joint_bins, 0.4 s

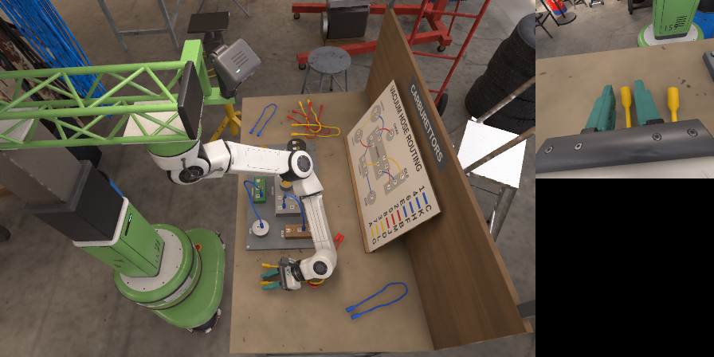R joints -24 61 124 82 -121 -80 -57, 514 -208 25, -86 -11 -50, -12 99 0, 30. Torso joints 483. Base. Camera 592 -495 1125, -5 55 -84, 100 0 -7

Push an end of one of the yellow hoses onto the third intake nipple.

129 128 131 128 127 132 129 0 128 128 128 128
